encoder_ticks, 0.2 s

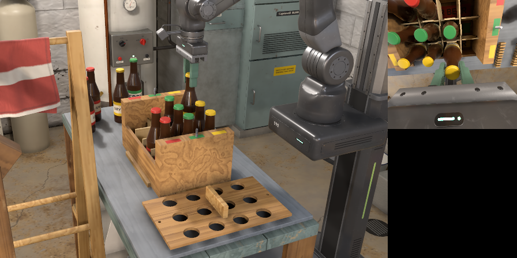R joints 2 25 93 0 61 -1, 490 -78 256, 0 0 -100, 0 -100 0, 29. Torso joints 528. Base. Camera 1050 1099 741, -39 -81 -44, -90 43 3
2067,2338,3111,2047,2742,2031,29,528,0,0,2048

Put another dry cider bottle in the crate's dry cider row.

2067,2376,3139,2047,2677,2031,0,528,0,0,2048
